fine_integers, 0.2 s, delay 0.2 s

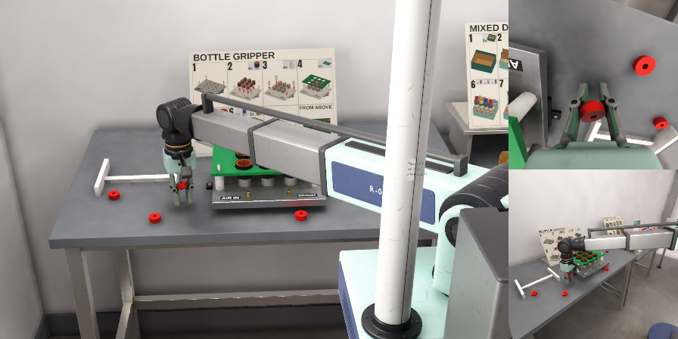R 668 534 30, 0 0 -100, -28 96 0, 18. Camera -847 385 923, 88 -2 -48, -4 -100 -3
66774,53375,3033,4374,-31093,-37,1827

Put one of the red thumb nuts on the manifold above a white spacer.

66775,53374,1833,4373,-31088,-30,2532
